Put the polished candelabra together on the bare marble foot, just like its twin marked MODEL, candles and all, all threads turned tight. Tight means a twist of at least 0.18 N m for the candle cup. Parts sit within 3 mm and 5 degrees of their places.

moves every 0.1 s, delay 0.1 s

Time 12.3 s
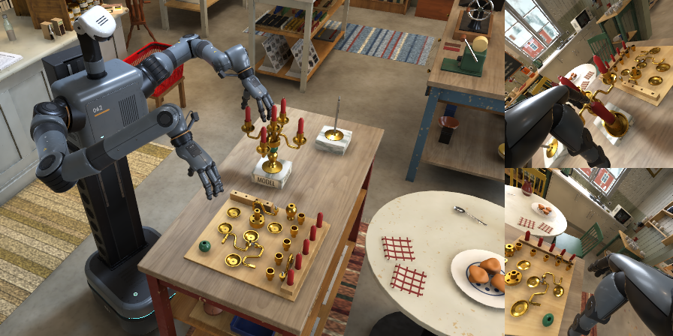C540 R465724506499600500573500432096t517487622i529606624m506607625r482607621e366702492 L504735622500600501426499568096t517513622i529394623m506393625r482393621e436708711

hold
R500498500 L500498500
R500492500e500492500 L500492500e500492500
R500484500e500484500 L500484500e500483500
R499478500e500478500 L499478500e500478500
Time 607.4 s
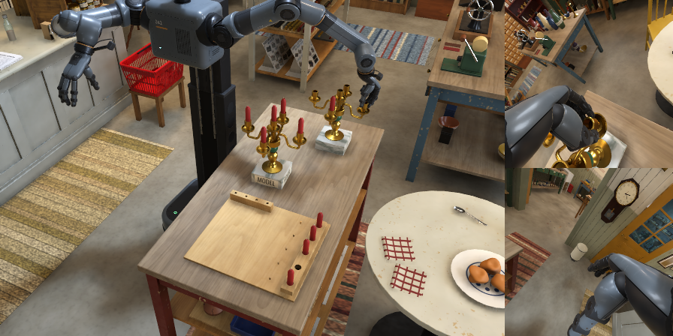C540 R357697590499600501450500413096t517487622i529606623m506607625r482607621e321673683 L618741647476596485423472443021t517473623i525434624m506435624r486457556e534641648

L500500500t501489497
hold
Lt501492498i500505499m500504499
Lt500497500i500502500m500501500
L500500500500497500500t500501500i500499500m500499500
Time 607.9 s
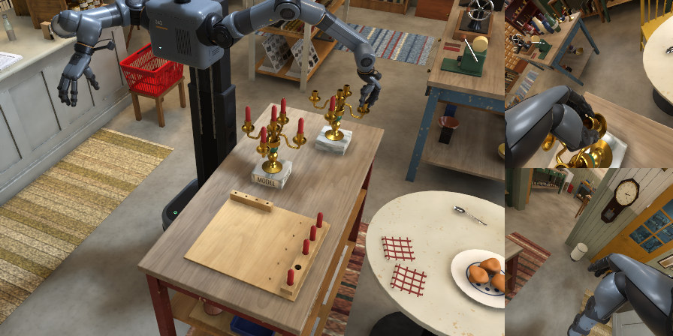C540 R357697590499600501450500413096t517487622i529606623m506607625r482607621e321673683 L618741647475596485422471445021t517472623i525434624m506435625r486457556e534641648

L500500500500485499500t500501500i500499500m500499500
L499500501501472499500t500502500i500498500m500498500
L499500501502460499500t500502500i500497500m500498500
L498500501502452499500t500505500i500495500m500494500r500501502
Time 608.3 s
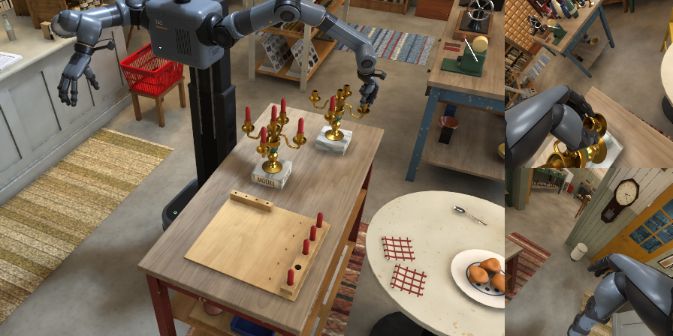C540 R357697591499600501450500413096t517487622i529606623m506607625r482607621e321673683 L618741647482596479441472424025t517474623i525432625m506433625r486457556e534642647

L498500502502448499500i500495500r500501505
L498500501502447499500i500497500r500502508
L498500500502447499500r500502507
L498500500502447499500r500501505
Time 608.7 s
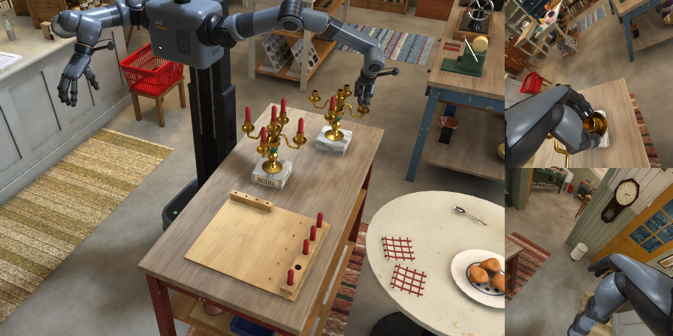C540 R357697590500600501450500413096t517487622i529606623m506607625r482607621e321673683 L618741647502596474512473404035t516479623i526427625m506427625r487459562e537649645

L497500500502448499500r500500503
L497500499502448499500
L498500498501448499500
L499500499501448499500
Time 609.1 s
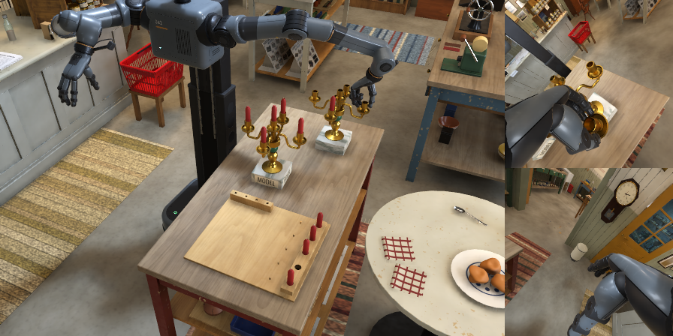C540 R357697590500600501450500413096t517487622i529606623m506607625r482607621e321673683 L617741647521597485577475441035t516479623i526427625m506427625r487459566e542659646

L499500499502447499500
L500500498502448499500
L500500497501448498500
L501500498502447498500
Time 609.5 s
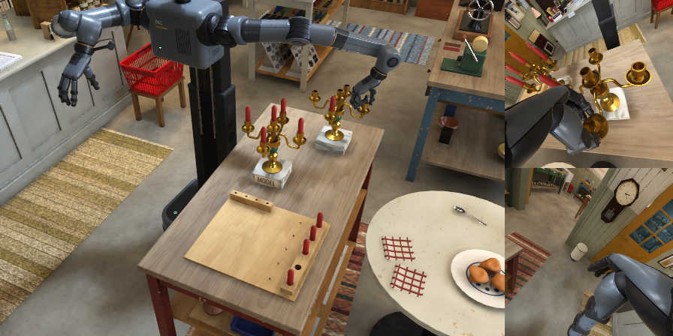C540 R357697590500600501450500413096t517487622i529606623m506607625r482607621e321673683 L617742647525597507596474513035t516479623i526427625m506427625r487459566e545666650

L501500497502447498500
L501500498502448498500
L502500498501448498500
L502500499501448498500
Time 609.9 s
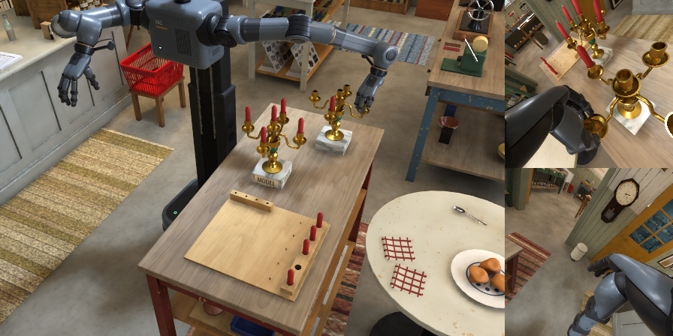C540 R357697590499600501450500413096t517487622i529606623m506607625r482607621e321673683 L617742647514596525556472578035t516479623i526427625m506427625r487459566e544664649

L502500500502447499500
L502500499502447499500
L502500500502448498500
L502499501502448498500
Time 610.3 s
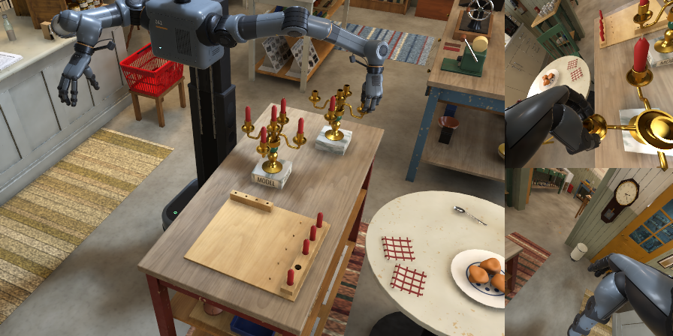C540 R357697590499600501450500413096t517487622i529606623m506607625r482607621e321673683 L617742647492595529482470594035t516479623i526427625m506427625r487459566e541656646

L502499501502448499500
L502500501503448499500e489480499
L502500501503450499500
L502499502502453498500
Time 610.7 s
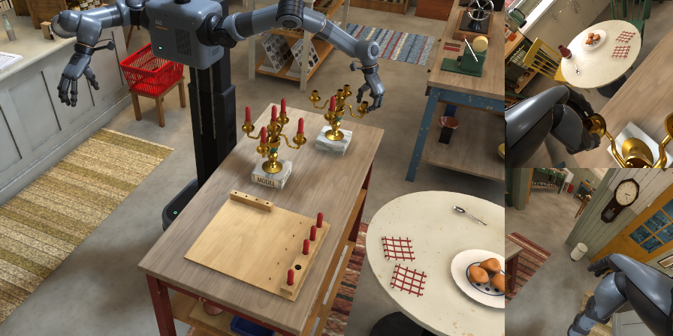C540 R357697590499600501450500413096t517487622i529606623m506607625r482607621e321673683 L617742647474595517421469552035t516479623i526427625m506427625r487459566e536647644

L501499502502459498500
L500500501501468499500
L501500501501482499500
hold
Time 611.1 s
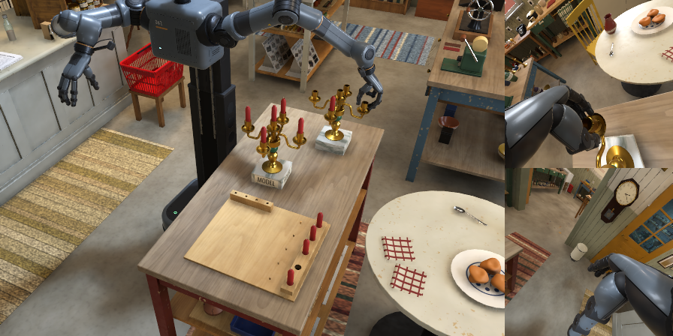C540 R357697590499600501450500413096t517487622i529606623m506607625r482607621e321673683 L618741647470595502405470502035t516479623i526427625m506427625r487459566e532643643

L500500500500499500500
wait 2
Lt500498500i500502500m500503500
L500499500500501500500t500495500i500505500m500506500
hold
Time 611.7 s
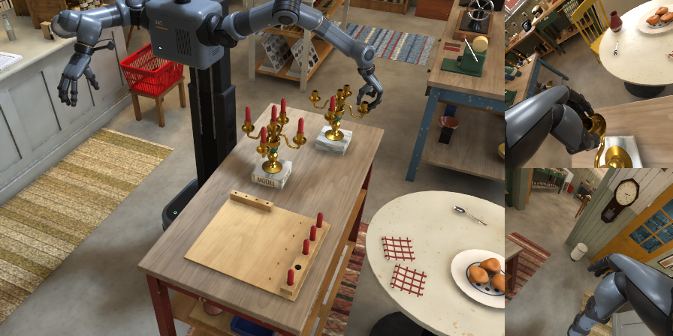C540 R357697590499600501450500413096t517487622i529606623m506607625r482607621e321673683 L618741647471596502404471500035t516479623i526428625m506428625r487459566e532643643

L500500500500503501500t500496500i500505500m500506500
L500500499499513501500t500496500i500505500
L500500499499524501500m500501499
L499500499499536501500t501493498i500503499m500504498r500500499
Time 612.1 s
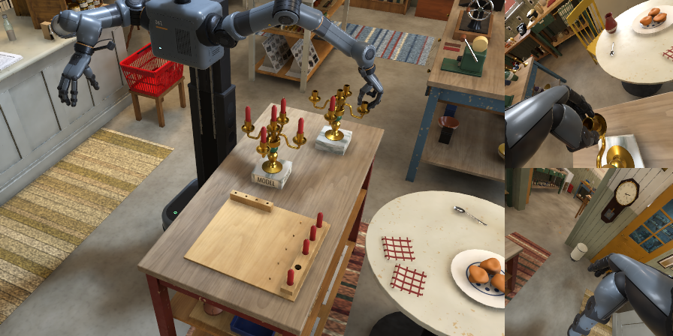C540 R357697590499600501450500413096t517487622i529606623m506607625r482607621e321673683 L618741647470595504405470509024t517474624i525433625m506434625r487459566e532643643

L498500498498544501500t502484496i500506498m500508497r500500497
L498501498497549501500t502482495i499508498m500509497
L498501499497551501500t501485496i499507498r500500497
L498500499498551501500t500485496i499508498r500500497
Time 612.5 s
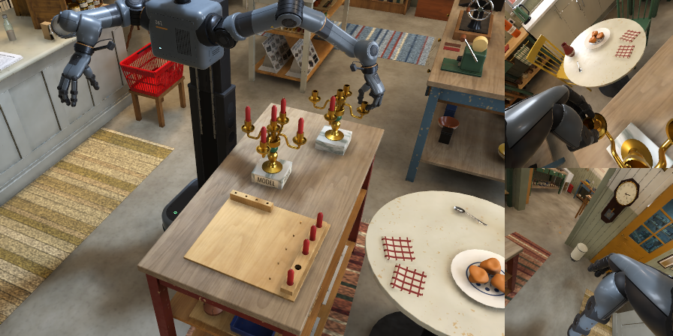C540 R357697590500600501450500413096t517487622i529606623m506607625r482607621e321673683 L617741647477595520429469563020t518472623i525435624m506435624r487459564e536647645

L498500499498551501500t500487496i499507498m500507498
L498500500498552502500t500488496r500500497
L497500501498552502500t500489497i500505499m500506499r500500497
L497500501498552501500
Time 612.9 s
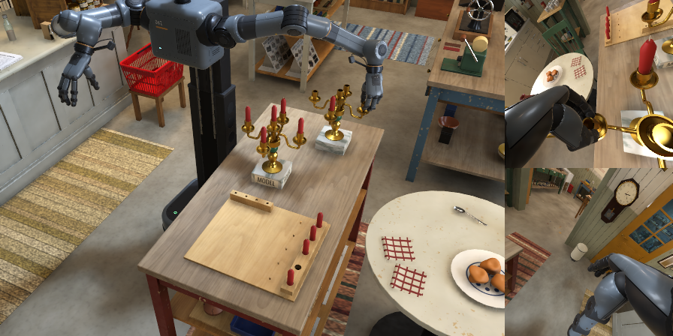C540 R357697590500600501450500413096t517487622i529606623m506607625r482607621e321673683 L617741647496596529495471595020t517472623i525435624m506436624r487459561e541656646

L498500502499552501500t500490498r500499498
L498500503499551501500m500505498r500499498
L498500503498551502500t500491498i500504499
L498500503498551502500t499492498m500504498r500499499
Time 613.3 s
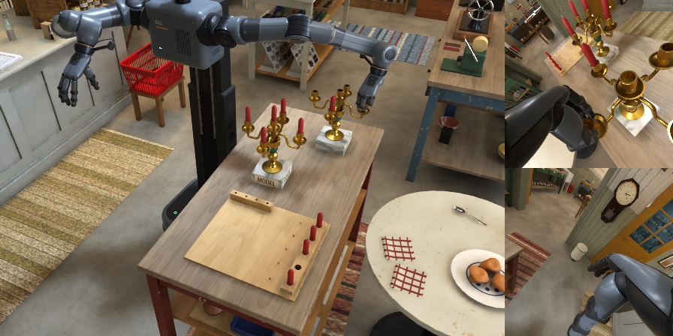C540 R357697590500600501450500413096t517487622i529606623m506607625r482607621e321673683 L617742647517596523565472571021t517472623i525435625m506436625r487459558e544664649

L499500503498551501500i500503499
L499500503498552501500t500493498m500503499
L500500503499551501500
L500500502499551501500t501491498m500504499
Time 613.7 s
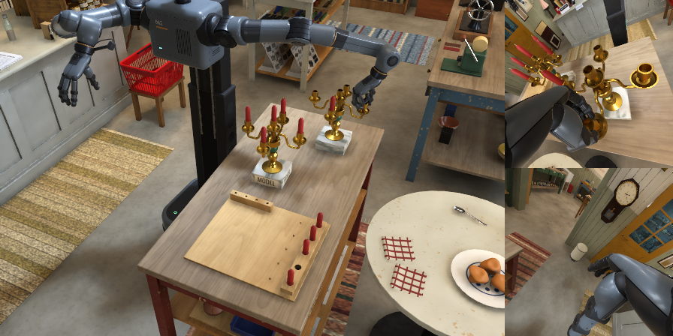C540 R357697590499600501450500413096t517487622i529606623m506607625r482607621e321673683 L617742647526597503596474504021t516473623i525435624m506436625r486458557e545666650

L501500502498552502500t501489498
L502500502498551502500i500503499
L502500502498551501500i500504499
L502500501498552501500
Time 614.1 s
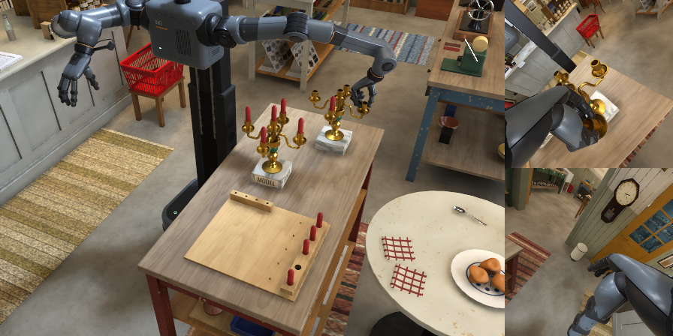C540 R357697590499600501450500413096t517487622i529606623m506607625r482607621e321673683 L617742647519597483572475435021t517473623i525435624m506436625r486458557e542660647

L502500501498552501500
L502500500498551501500t500491498i500503500
L502500500498551501500e490477501
L502500499498551501500t499492498i500503499m500503499
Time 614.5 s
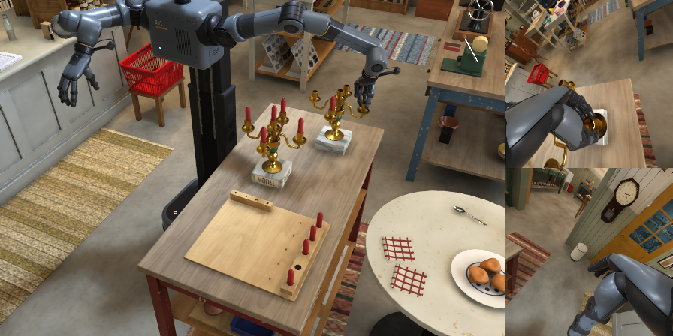C540 R357697590499600501450500413096t517487622i529606623m506607625r482607621e321673683 L618742647499596473505473404021t517473624i525435624m506436625r486458557e537650645

L501500499498550501500t499493498
L501500499498545500500i500502499
L501500499498536500500m500503499
L501500500498520500500t499492498i500504499m500504499
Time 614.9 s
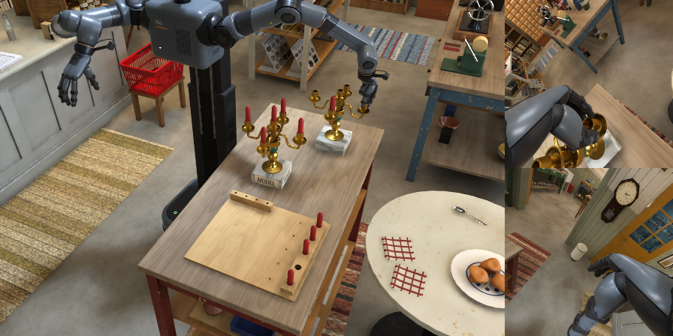C540 R357697590499600501450500413096t517487622i529606623m506607625r482607621e321673683 L618741647480596480439472426021t517473623i525435624m506435625r486458557e534642646

L500500501499506500500t500490498
Li500505499m500505498
hold
L500500500t499494499i500503500m500504499
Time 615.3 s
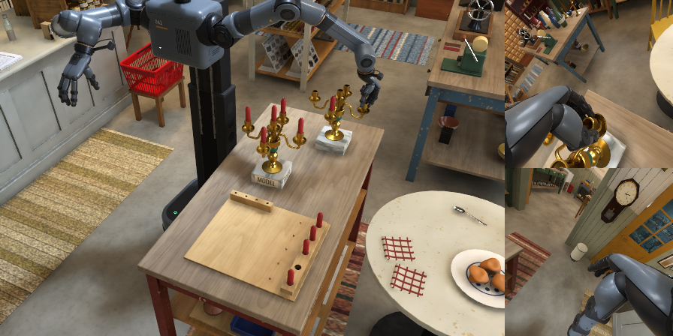C540 R357697590499600501450500413096t517487622i529606623m506607625r482607621e321673683 L618741647477596484426472439021t517472623i525435624m506435625r486458557e534641648

Lt499496499m500503499
Lt500498500i500501500m500501500
L499500500500497500500t501500500i500500499m500499500
L499500500500485500500t500501500i500499500
L499500501501471500500t500502500i500498500m500498500
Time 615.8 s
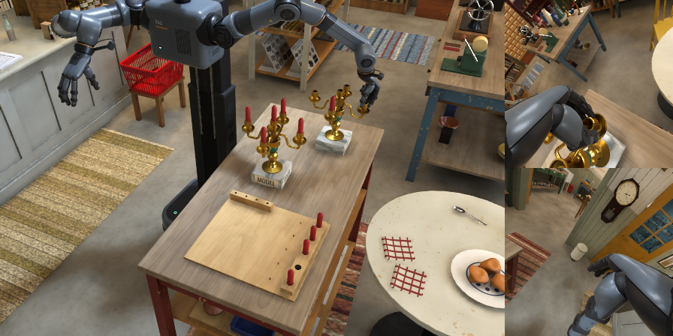C540 R357697590499600501450500413096t517487622i529606623m506607625r482607621e321673683 L618741647478596482430472435023t517473624i525434625m506434625r486458557e534641648

L498500501502458499500t500502500i500497500m500498500
L498500501502450499500t500505500i501494500m500493500r500501501
L498500501502448499500i501494500r500501505
L498500501502448499500i500496500m500496500r500502506
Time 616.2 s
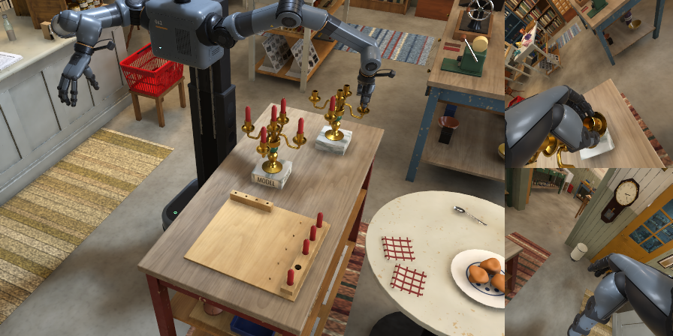C540 R357697590500600501450500413096t517487622i529606623m506607625r482607621e321673684 L618741647493596473484473405031t517477624i526429625m506429625r487458557e536646645

L498500500502447499500i500499500m500499499r500502506
L498500500502447499500r500501505
L498500500502447499500r500500504
L498500499502447499500
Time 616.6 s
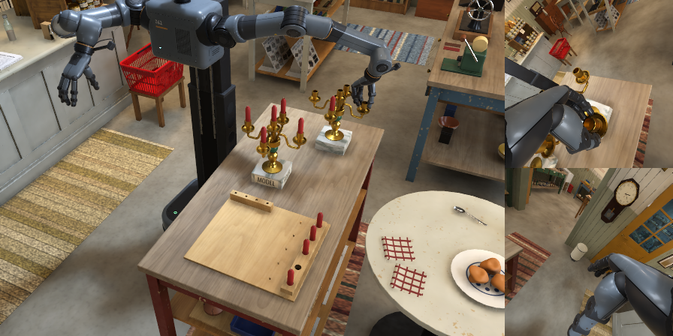C540 R357697590500600501450500413096t517487622i529606623m506607625r482607621e321673684 L617741647515597479557474422036t517479624i526427625m506427624r487460565e540656646

L498500498502448499500
L499501498502448499500
L499501498502447499500
L500500498502447498500
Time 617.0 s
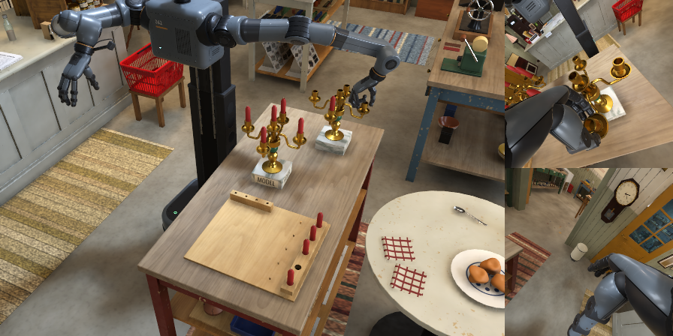C540 R357697590500600501450500413096t517487622i529606623m506607625r482607621e321673683 L617742647525597498596475486036t517479624i526427625m506427624r487460566e544665649

L500500498502447498500
L501500498501447498500
L502500497501448498500
L502500498502448498500
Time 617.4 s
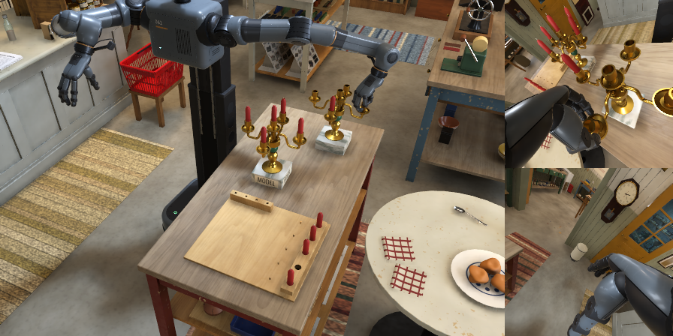C540 R357697590499600501450500413096t517487622i529606623m506607625r482607621e321673683 L617742647519596519576473559036t517479624i526427625m506427624r487460566e545666650

L502500499502447499500
L502499499502447498500
L502500499502448498500
L502500500502448499500
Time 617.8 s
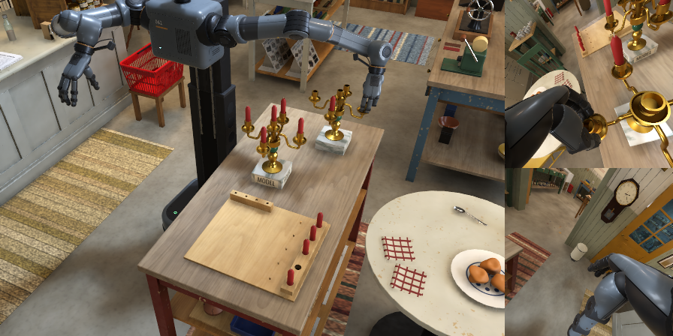C540 R357697590499600501450500413096t517487622i529606623m506607625r482607621e321673683 L617742647500595530510470595036t517479624i526427625m506427624r487460566e542659647

L502500500502448499500
L502499500502447498500
L502499501503447498500
L502500502503449499500e489481499
